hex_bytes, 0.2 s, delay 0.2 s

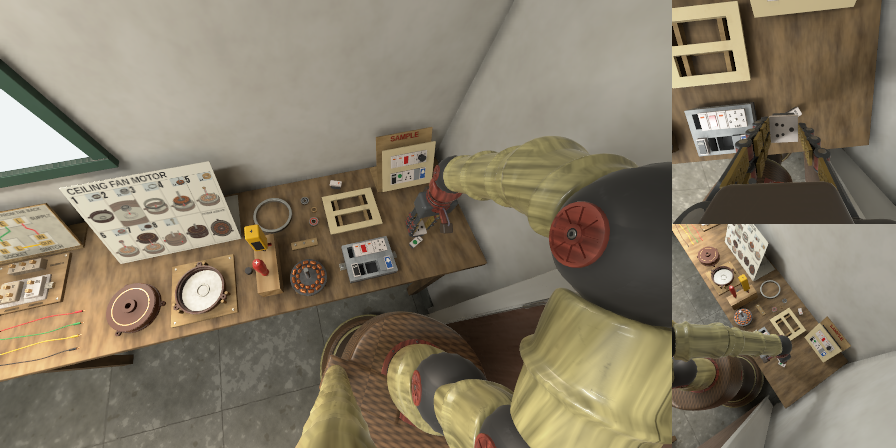R 261 756 343, 1 100 1, 98 -1 17, 43. Camera 908, 0 91 42, 100 0 0

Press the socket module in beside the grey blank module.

7CA66A80E7E1809478BE5
